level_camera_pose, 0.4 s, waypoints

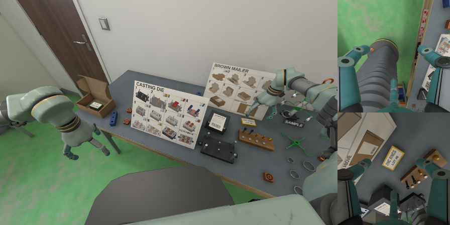R 529 536 482, 0 100 0, -23 0 -97, 109, tips 0 -63 147, 54 31 147, -54 31 147. L -302 452 218, 0 100 0, -13 0 99, 116, tips 0 66 147, 57 -33 147, -57 -33 146. Base. Head -8 48. Camera 651, 0 74 67, 100 0 0
R632634371500600500477500403109t500500500i500500500m500500500 L424613305500600500487500599116t500500500i500500500m500500500 B500500500 E500500

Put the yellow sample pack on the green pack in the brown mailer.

R632644370500600500477500403098t500507500i496498500m503498500 Lt500499500
